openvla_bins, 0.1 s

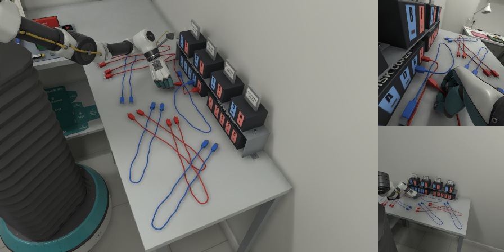R -73 -178 1259, 35 56 75, 26 71 -65, 9, tips 18 30 106, 18 64 107, 7 44 74, -10 41 65, -22 39 59. Base. Camera 825, 6 -66 -75

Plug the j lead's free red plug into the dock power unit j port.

126 124 124 128 136 135 0 129 130 128 128 127 128 128 128 128 128 128 128 128 128 128 128 128 128
